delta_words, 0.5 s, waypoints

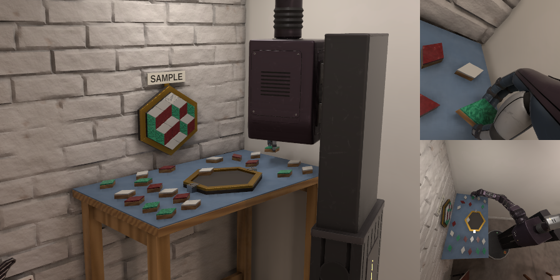R 234 430 1864, -1 100 1, -6 -1 100, 32, tips 13 15 104, 20 60 105, 5 59 106, -8 34 53, -17 34 48. Base. Camera 494, 0 21 98, 100 0 0

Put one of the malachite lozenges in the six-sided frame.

R left 40 up 2 near 57 tipaway 1 ccw 22 tipleft 2 close 15t500507500i500497500m500496499r500501497l500501497 B500500500
